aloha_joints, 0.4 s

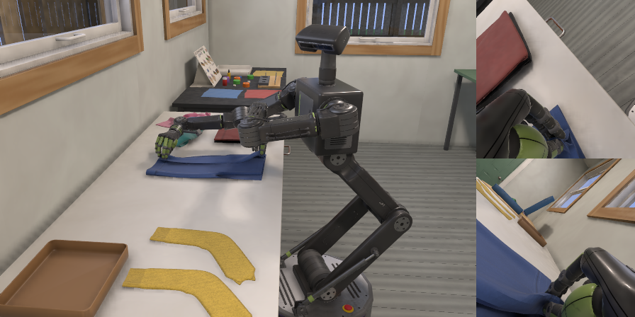R joints 54 30 -28 37 118 -72 -99, 647 -239 840, 37 55 -75, 23 73 65, 1, tips 15 34 125, 21 49 125, 9 52 127, -13 48 122, -27 49 109. L joints 79 -14 -93 98 77 -66 5, 215 -213 837, 6 20 -98, 30 93 21, 0, tips 10 -43 124, 19 -54 125, 3 -56 126, -13 -50 122, -28 -51 109. Torso joints 350. Base. Camera 641 1518 1534, -16 -91 -38, -98 18 0
[1.375, -0.248, -1.623, 1.703, 1.347, -1.158, 0.083, 0.00, 0.010, -0.043, 0.124, 0.019, -0.054, 0.125, 0.003, -0.056, 0.126, -0.013, -0.050, 0.122, -0.028, -0.051, 0.109, 0.941, 0.519, -0.485, 0.643, 2.056, -1.258, -1.720, 0.01, 0.015, 0.034, 0.125, 0.021, 0.049, 0.125, 0.009, 0.052, 0.127, -0.013, 0.048, 0.122, -0.027, 0.049, 0.109, 0.350, 0.000, 0.000, 0.000]

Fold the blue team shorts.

[1.376, -0.247, -1.623, 1.704, 1.348, -1.157, 0.083, 0.00, 0.020, -0.077, 0.105, 0.020, -0.035, 0.116, 0.005, -0.044, 0.120, -0.012, -0.049, 0.122, -0.028, -0.050, 0.109, 0.941, 0.517, -0.486, 0.647, 2.054, -1.254, -1.717, 0.00, 0.019, 0.072, 0.105, 0.019, 0.029, 0.115, 0.005, 0.038, 0.119, -0.012, 0.047, 0.122, -0.027, 0.050, 0.109, 0.350, 0.000, 0.000, 0.000]
